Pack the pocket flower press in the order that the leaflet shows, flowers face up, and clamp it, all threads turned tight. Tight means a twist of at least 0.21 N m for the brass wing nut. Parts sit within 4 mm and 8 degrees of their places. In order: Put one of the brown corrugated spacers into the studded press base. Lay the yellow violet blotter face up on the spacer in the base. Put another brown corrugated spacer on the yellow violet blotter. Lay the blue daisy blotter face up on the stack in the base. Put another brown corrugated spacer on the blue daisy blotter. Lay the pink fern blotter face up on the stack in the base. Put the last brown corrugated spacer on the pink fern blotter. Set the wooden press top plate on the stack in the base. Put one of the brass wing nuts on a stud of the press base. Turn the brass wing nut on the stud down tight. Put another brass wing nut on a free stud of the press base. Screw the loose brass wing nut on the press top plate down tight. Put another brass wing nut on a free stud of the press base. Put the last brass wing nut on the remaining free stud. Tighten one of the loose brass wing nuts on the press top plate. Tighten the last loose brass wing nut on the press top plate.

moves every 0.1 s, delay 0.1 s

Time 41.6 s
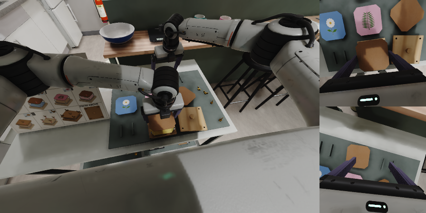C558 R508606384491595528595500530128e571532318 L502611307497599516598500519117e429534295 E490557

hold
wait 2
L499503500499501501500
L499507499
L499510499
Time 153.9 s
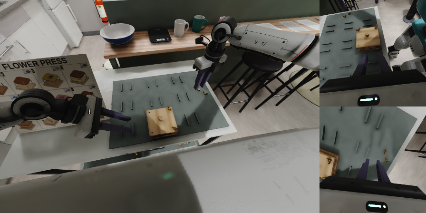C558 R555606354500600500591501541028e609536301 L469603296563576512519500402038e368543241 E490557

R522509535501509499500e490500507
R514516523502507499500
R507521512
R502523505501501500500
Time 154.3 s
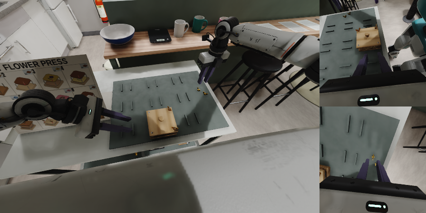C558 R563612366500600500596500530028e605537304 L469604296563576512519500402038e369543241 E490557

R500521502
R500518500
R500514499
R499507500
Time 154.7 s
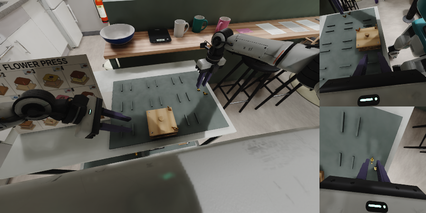C558 R563620367500600500596500529028e604541305 L469604296563576512519500402038e369543241 E490557

hold
R500500500
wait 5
R500500499
hold
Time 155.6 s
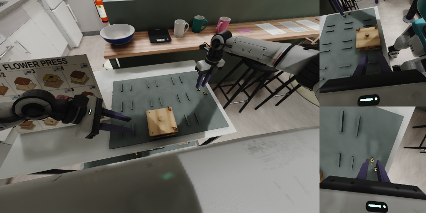C558 R563621367500600500596500529028e604541305 L469604296563576512519500402038e369543241 E490557

hold
hold
R499505499499499500500
R499510497499498500500
R499513498
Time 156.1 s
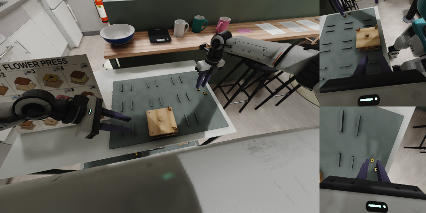C558 R563622366500600500595500530028e603542305 L469604296563576512519500402038e369543241 E490557

R500513499
R500512500
R500510500
hold
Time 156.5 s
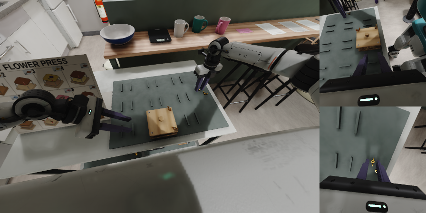C558 R563628366500600500595500531028e603544305 L469604296563576512519500402038e369543241 E490557

hold
R500500500500500500480
hold
hold
hold
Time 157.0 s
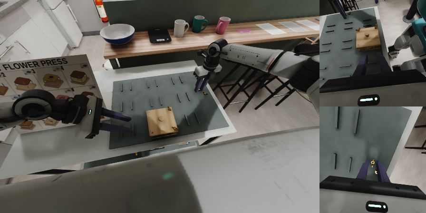C558 R563629366500600499595500531028e603545305 L469604296563576512519500402038e369543241 E490557

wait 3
R500500500500500500496
hold
hold
R500494500
R500486500
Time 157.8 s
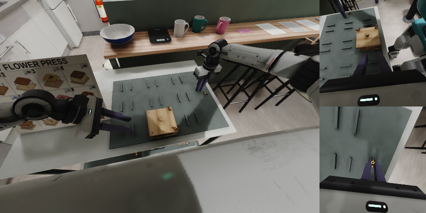C558 R563629366500600499595500531012e603545305 L469604296563576512519500402038e369543241 E490557

R500473501
R499464499500499500500
R492458495500495500500
R484460490500491500500
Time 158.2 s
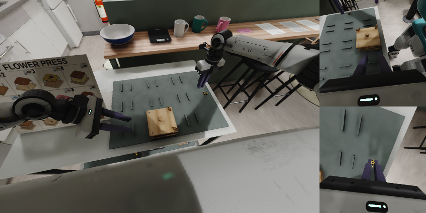C558 R563618366500600500595500531012e604540304 L469604296563576512519500402038e369543241 E490557

R472474482499484500500
R462489475499478500500e494492505
R458497472499476500500e490496507 Le499499500
R458499472499476500500
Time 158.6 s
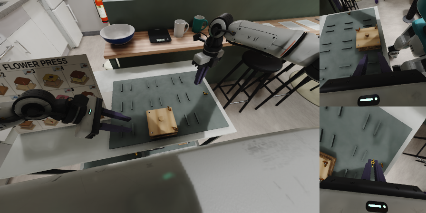C558 R551606358500600500585500553012e604535305 L469603296563576512519500402038e368543241 E490557

R457500472500475500500
R457501472500475500500
R457500472499476501500
R457500472499476501500
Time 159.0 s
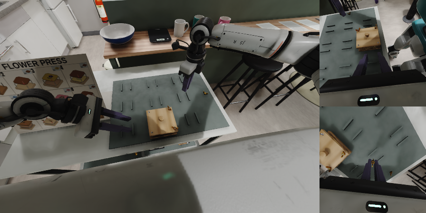C558 R532605346501600500560499580012e597535309 L469603296563576512519500402038e368542241 E490557

R457500472500476501500
R457500473500476500500
R457500473499475500500
R458500473499475500500
